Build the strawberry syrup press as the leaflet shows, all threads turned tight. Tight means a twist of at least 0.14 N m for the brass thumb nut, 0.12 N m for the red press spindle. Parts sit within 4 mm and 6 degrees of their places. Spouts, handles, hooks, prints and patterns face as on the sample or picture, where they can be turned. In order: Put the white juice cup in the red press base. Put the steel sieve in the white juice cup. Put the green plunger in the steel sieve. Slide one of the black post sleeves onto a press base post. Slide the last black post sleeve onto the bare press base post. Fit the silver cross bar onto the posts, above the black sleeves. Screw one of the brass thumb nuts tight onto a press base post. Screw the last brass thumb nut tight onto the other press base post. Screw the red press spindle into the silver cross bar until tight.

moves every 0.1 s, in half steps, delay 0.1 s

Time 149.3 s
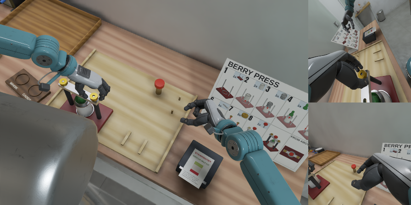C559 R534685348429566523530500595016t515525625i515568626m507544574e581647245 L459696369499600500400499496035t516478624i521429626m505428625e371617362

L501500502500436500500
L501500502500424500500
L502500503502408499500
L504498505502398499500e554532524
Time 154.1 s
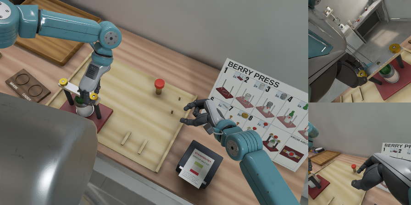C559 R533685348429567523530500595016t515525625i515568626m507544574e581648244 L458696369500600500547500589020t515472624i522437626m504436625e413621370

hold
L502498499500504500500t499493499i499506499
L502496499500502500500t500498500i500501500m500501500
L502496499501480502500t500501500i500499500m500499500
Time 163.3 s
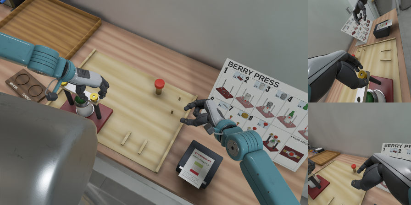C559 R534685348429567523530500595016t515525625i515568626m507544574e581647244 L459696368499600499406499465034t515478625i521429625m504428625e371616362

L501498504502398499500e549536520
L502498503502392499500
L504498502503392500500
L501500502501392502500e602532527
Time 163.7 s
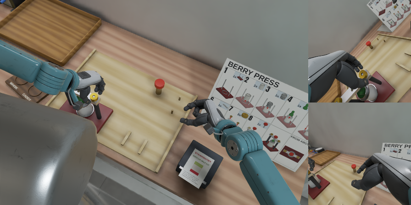C559 R533685348429567523530500595016t515525625i515568626m507544574e581648244 L459696369500600499450499413034t515478625i521429625m504428625e379624365

L498502501501392502500
L498502501500392503500e598526512
L499504498498402501500t500493500i500505500m500505500e593500508
L502502499500418503500e577474508
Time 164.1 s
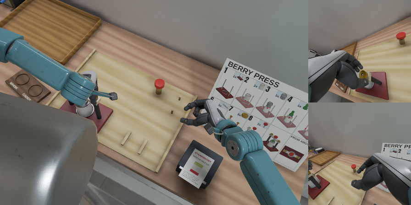C559 R534685348429567523530500595016t515525625i515568626m507544574e581648244 L459696369501600500525500403034t515478625i521429625m504428625e399631369

L500500500501448502500t500493500i500505500m500505500e549472505
L500500500501482502500t500494500i500506500m500505500
L500502500500514500500t500499500i500505500m500505500
L500500500498538501500i500501500m500505500
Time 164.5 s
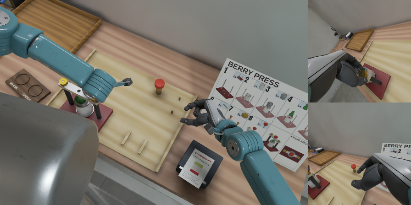C559 R534685348429567523530500595016t515525625i515568626m507544574e581648244 L459696369500600500561500420023t515472625i521434626m504434625e409627370

L500500500500558500500t500495498i500503499m500501499e467476503
L500502500500574500500t501489497i500505498m501501499
L500502497500586500500t501485496i500508497m501502498
L499500498499588498500t501485496i499508498
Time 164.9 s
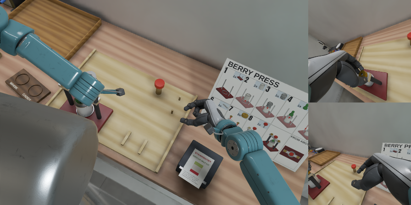C559 R534685348429566523530500595016t515525625i515568626m507544574e581648244 L459696369500600500526500403021t515472625i521436626m504436625e403623370

L500500500499588498500m500504499
L500500500500588500500m500504499
L500500500500590500500
L500500500500590500500
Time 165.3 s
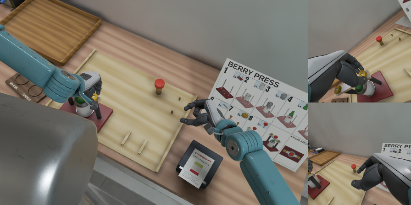C559 R534685348429566523530500595016t515525625i515568626m507544574e581648244 L459696369500600500463500407020t515471624i521436626m504436625e386619368

L500500500500590500500e432492472
L499502498498590501500e449494477
L499502498497582500500
L500500500499568498500
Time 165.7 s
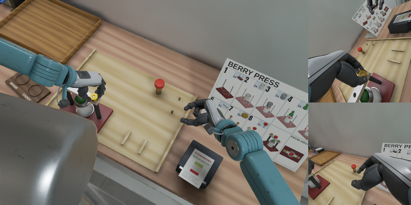C559 R534685348429567523530500595016t515525625i515568626m507544574e581648244 L459696369499600500414499449020t515470624i521436626m504436625e372617363

L500500497499560498500
L502500499500554500500e537446512
L501500502500548500500e527472509
L501500502500544500500
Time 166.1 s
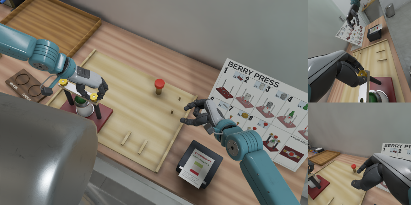C559 R534685348429567523530500595016t515525625i515568626m507544574e581648244 L459696369500600499400500492020t515470624i521436626m504436625e375608363

Re500500500 L500500500500542500500e490540500
L502500499500546500500
L500500500500562500500e504552505
L500500500500580500500
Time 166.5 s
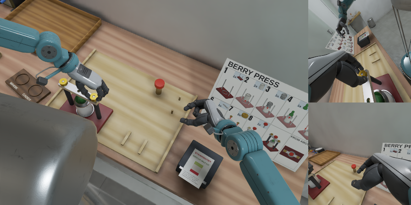C559 R533685348429567523530500595016t515525625i515568626m507544574e581648244 L459696369500600500403500523020t516470624i521436626m504436625e375613364

L500500500500588500500
L500500500500590500500
L502500499500590500500t500487496i500509497e576514522
L502500499500590500500
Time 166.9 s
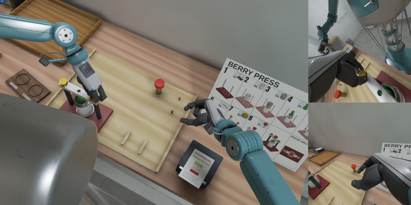C559 R534685348429567523530500595016t515525625i515568626m507544574e581648244 L458696369500600500432500574020t516470624i521436626m504436625e383621367

L500500500500592500500
L500500500500592500500e583502511
L500500500501590502500
L500500500501588502500
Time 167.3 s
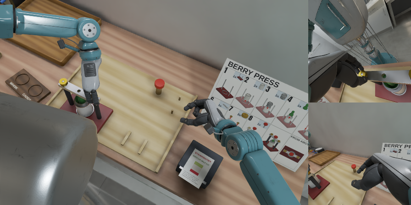C559 R534685348429567523530500595016t515525625i515568626m507544574e581647244 L458696369501600499491501600020t516471624i521436625m504436625e399622370

L502500499501576502500
L502500499501560502500e544494498
L499500498501534502500
L499500498501514502500
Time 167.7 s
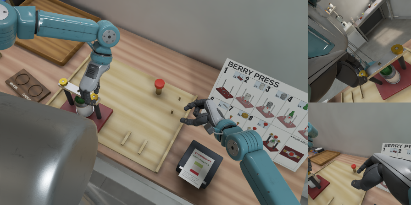C559 R534685348429567523530500595016t515525625i515568626m507544574e581647244 L459696369501600499543500590020t516471624i522436625m504436625e411622370

hold
hold
L499498498501504502500t499490498i499506499m500502499
L499496498501502502500t500497500i500502500m500501500
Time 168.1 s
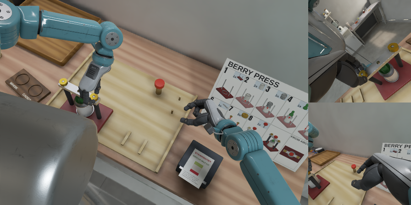C559 R534685348429567523530500595016t515525625i515568626m507544574e581647244 L459696369500600499549500587020t516471624i522436625m504436625e413622370

L500498497501480502500t500501500i500499500m500499500
L500498497500450500500i500499500
L499498498500422500500t500501500i500498500m500498500e446500502
L499500498500402500500t500501500i500497500m500497500
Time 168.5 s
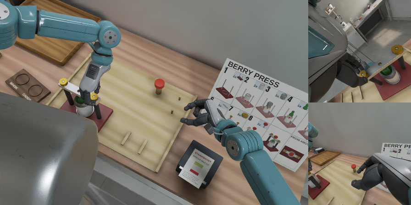C559 R534685348429567523530500595016t515525625i515568626m507544574e581647244 L459696369500600500535500594023t516474625i522435626m504436625e410622370

L500500500500394500500t500505500i500494500m500494500
L499500498500392500500t500505499m500494500e403494487
L499500498500392500500t500503499
L500500500500394500500e410484476
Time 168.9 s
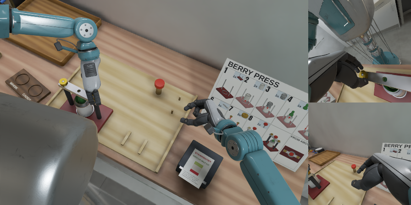C559 R534685348429567523530500595016t515525625i515568626m507544574e581648244 L459696369499600500463500593032t515477625i522430626m504430625e393622369

L500500500502396499500
L500500500502400499500e439470477
L502500499499416498500
L503498500499436498500
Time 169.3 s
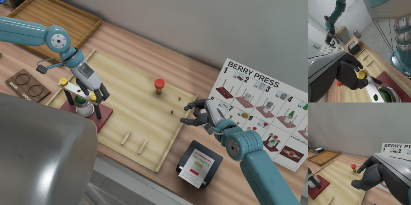C559 R533685348429567523530500595016t515525625i515568626m507544574e581648244 L458696369499600501409499542035t515478624i522429626m504428625e376617365

L502498499499446498500e483482491
L500500500500448500500
L500500497500448500500
L502500499500446500500
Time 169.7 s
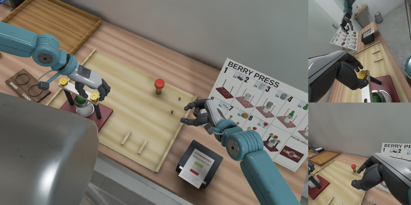C559 R534685348429567523530500595016t515525625i515568626m507544574e581648244 L459696369499600500400499500035t515478624i522429626m504428625e373613363

L501500502500442500500
L501500504500440500500
L502500503500424500500
L502500503502404499500
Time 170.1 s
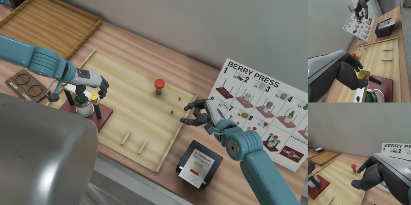C559 R534685348429567523530500595016t515525625i515568626m507544574e581648244 L459696368499600499408499461035t515478624i522429626m504428625e370618361

L502498503502394499500e560534524
L502498503502392499500
L502500503503392500500
L500502500501392502500e603536524
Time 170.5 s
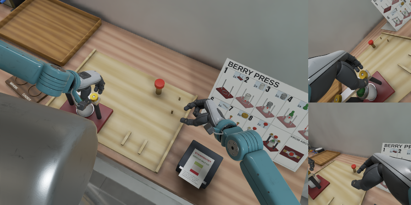C559 R534685348429567523530500595016t515525625i515568626m507544574e581647244 L459696369500600499457500410035t515478624i522429626m504428625e380626365

L500502500498392501500
L500502500498394501500t500498501i500504500m500503500e597516510
L500502500500408503500t500496501i500506500m500505500e589488509
L500502500501428504500t500495500i500506500m500505500e572470507
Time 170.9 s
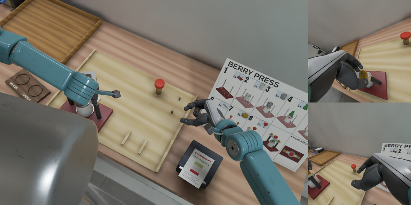C559 R534685348429567523530500595016t515525625i515568626m507544574e581648244 L459696369501600499532499405034t515478624i522429626m504429625e400633369

L500500500501462502500t500494500i500507500m500505500
L500500500500496500500t500494500i500507500m500505500
L500500500500524500500t500495500i500502500m500505500e490486503
L500500500500546500500t500499500i499504499m500501500
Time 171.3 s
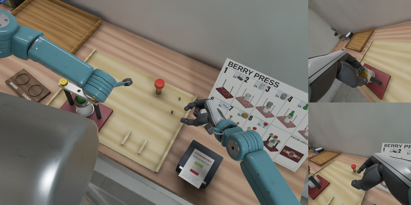C559 R534685348429567523530500595016t515525625i515568626m507544574e581647244 L459696369500600500560500420022t515473625i522436626m504435626e408629370

L500502497500566500500t500494498i499506498m500501499
L500502497500580500500t500489497i499509497m500502498
L499502498498586501500t501488496i500510497m500503498
L499500498498588501500t501488497i499511497m500504499
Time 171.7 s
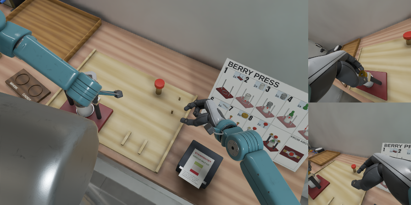C559 R534685348429567523530500595016t515525625i515568626m507544574e581648244 L459696369500600500520500402021t515472625i521437626m504436625e401625370

L499500498499590498500i499510497
L499500498499590498500e414474478
L499500498499590498500t501488497
L499500498500588500500
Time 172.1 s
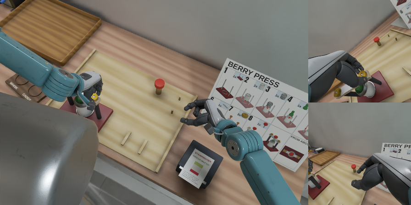C559 R534685348429567523530500595016t515525625i515568626m507544574e581648244 L459696369500600500457500410020t515471624i521437626m504436625e384620367

L497500500500588500500e439486474
L497502500497588500500
L497502500499576498500
L499500498499562498500
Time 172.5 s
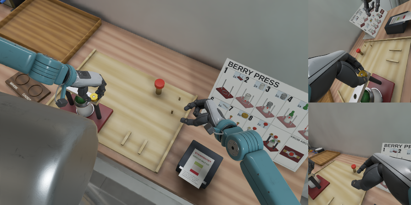C559 R534685348429567523530500595016t515525625i515568626m507544574e581647244 L459696369499600500411499454020t515471624i521437626m503436625e372616363

L500500497497556500500
L500500500498550501500e548440513
L500500503503540500500e525476506
L500500503502536499500
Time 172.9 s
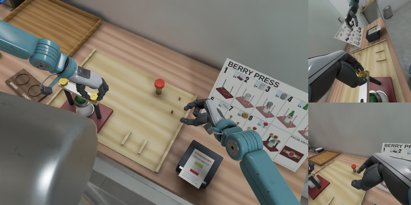C559 R534685348429567523530500595016t515525625i515568626m507544574e581647244 L459696368500600499400500494020t514471624i521437626m503436625e378604364

L498500501500536500500
L500500500500536500500
L498500501500546500500
L498500501500568500500
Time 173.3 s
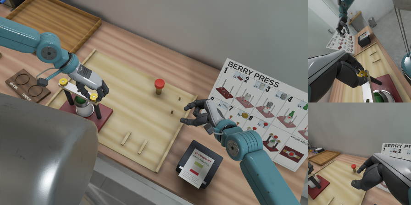C559 R534685348429567523530500595016t515525625i515568626m507544574e581648244 L459696369500600500402500520020t515472625i521437626m503437625e377610364

L498500501500584500500
L498500501500590500500
L501500502500590500500
L501500502500590500500e576510519
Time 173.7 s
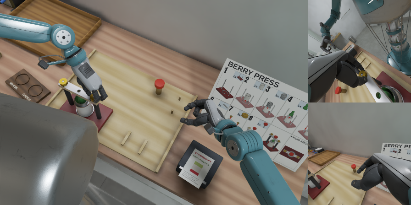C559 R534685348429567523530500595016t515525625i515568626m507544574e581648244 L458696369500600500433500574020t515472625i521437626m503437625e386620368

L501500502500590500500
L501500502500590500500
L501500502502590499500e577500508
L500500500503590500500t499488496
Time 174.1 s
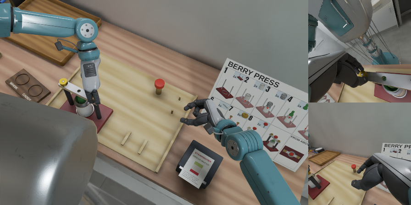C559 R534685348429567523530500595016t515525625i515568626m507544574e581648245 L458696369500600499483501599020t516472625i521437626m504437625e398621370

L501500502503582500500
L501500502501568502500e552494498
L503500500501546502500
L502500499503522500500
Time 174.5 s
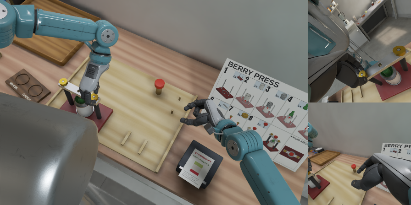C559 R534685348429567523530500595016t515525625i515568626m507544574e581648244 L458696369500600499539501592020t515472624i521437626m504437625e411621371

hold
hold
L502498499501504502500t499491498i500507498m501502499
L502496499t500497500i500502500m500501500
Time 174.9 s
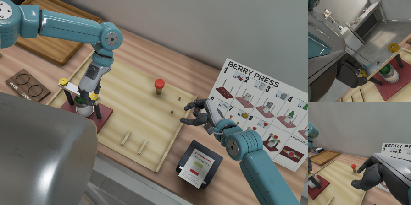C559 R534685348429567523530500595016t515525625i515568626m507544574e581647244 L458696369500600499548501588020t515472624i521438626m504437625e413621370

L502496499503480500500t500501500i500499500m500499500
L502496499502450499500t500501500i500499500
L500498500502422499500t500502500i499498500m500498500e443498502
L498500501500402500500t500502500i499498500m500497500
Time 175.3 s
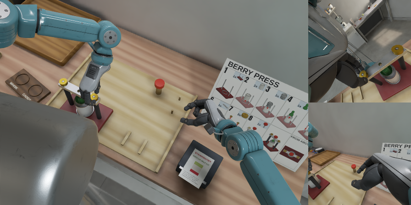C559 R534685348429567523530500595016t515525625i515568626m507544574e581647244 L459696369500600499535501594023t515474625i521436626m504436625e410621371

L500500500500394500500t500505500i500493500m500493500e415494495
L499500498500394500500t500504500i500492499
L499500498500394500500t500502500i500495499m500495500
L499500498500392500500e412486478
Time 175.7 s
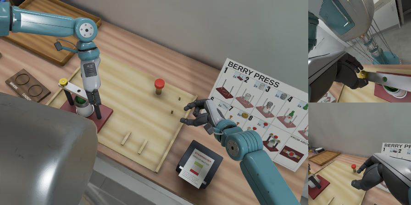C559 R534685348429566523530500595016t515525625i515568626m507544574e581647244 L459696369500600500454500589034t515478625i521429626m504430625e388620368

L500500500500394500500
L500500500502400499500
L502500499500418500500e462464484
L503498498499438498500
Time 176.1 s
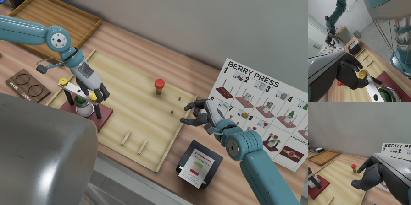C559 R534685348429567523530500595016t515525625i515568626m507544574e581648244 L458696369499600501409499542035t515478625i521428625m504428625e377616365

L503500500499450498500
L502500499500452500500e492484496
Re500498500 L500500497498450501500e481514492
L502500499500446500500e469546486
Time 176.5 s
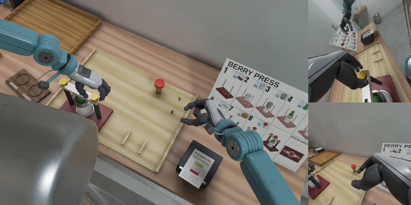C559 R534685348429567523530500595016t515525625i515568626m507544574e581647244 L459696369499600500400499503035t515478625i521428625m504428625e375610363

L500500503500442500500
L499498506502438499500
L502500503500424500500
L502500503500404500500e531538514
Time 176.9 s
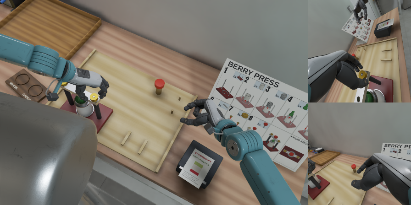C559 R534685348429567523530500595016t515525625i515568626m507544574e581647245 L459696368499600499410499457035t515478625i521428625m504428625e370621361

L502500503502394499500
L502498503503392500500e580532531
L501500502503392500500
L501502502501392502500e604532525
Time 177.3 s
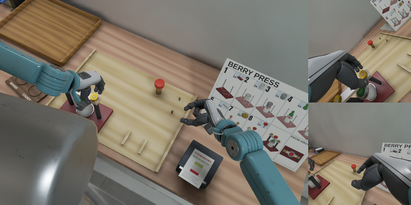C559 R534685348429567523530500595016t515525625i515568626m507544574e581647244 L459696369500600499455499411035t515478625i521428625m504428625e380626365

L501502502500392500500
L500502500500394503500e600520511
L499504498500406503500e589494509
L500502500500424503500e572474507
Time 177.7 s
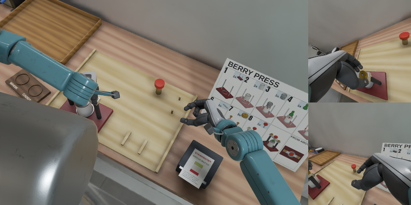C559 R534685348429567523530500595016t515525625i515568626m507544574e581647245 L459696369501600500539499408035t515478625i521428625m504428625e404632369

L500500500501454502500e544476504
L500500500500482500500
hold
hold
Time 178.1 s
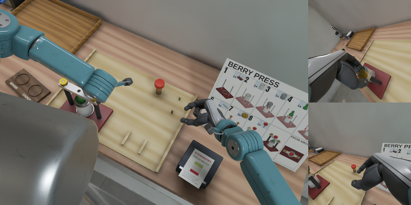C559 R534685348429567523530500595016t515525625i515568626m507544574e581647244 L459696369500600500563500422035t515478625i521428625m504428625e409629370

hold
Lt500494500i500504500m500505500
hold
Lt500494500i500504500m500505500
Lt500495500i500505500m500505500
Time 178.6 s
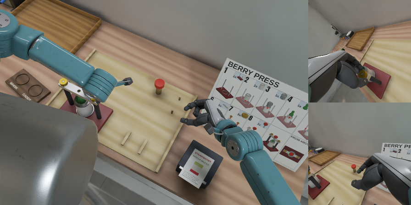C559 R534685348429567523530500595016t515525625i515568626m507544574e581647244 L459696369500600500563500422028t515474625i521431625m504432625e409629370

Lt500495500m500505500
Lt500501500i500505500m500505500
Lt500498499i500501499m500501499
Lt500493498i500503499m501502499
Lt501487496i500505498
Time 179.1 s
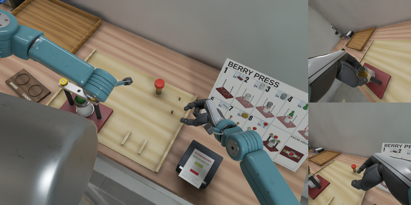C559 R534685348429567523530500595016t515525625i515568626m507544574e581647244 L459696369500600500563500422022t515473625i521435625m504436625e409629370

Lt501486496i500507498m500503498
L500500500500508500500t501488497m500504498
L500500500500526500500
L500498500500548500500
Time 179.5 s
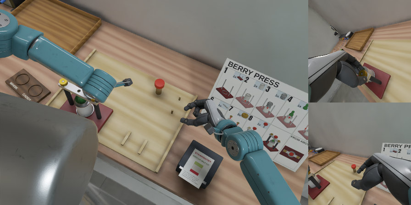C559 R534685348429567523530500595016t515525625i515568626m507544574e581647244 L459697369500600500559500419020t516470624i521435625m504436625e409629370

L500498500500570500500e458474502
L500500500500582500500
L500500500500586500500
L500500500500586500500e425470492
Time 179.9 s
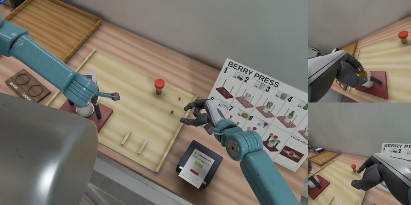C559 R534685348429566523530500595016t515525625i515568626m507544574e581647244 L459697369500600500512500401020t516471624i521435625m504436625e401624370

L500498500500586500500
L500498500499586498500
L502500499499588498500
L502500499500588500500
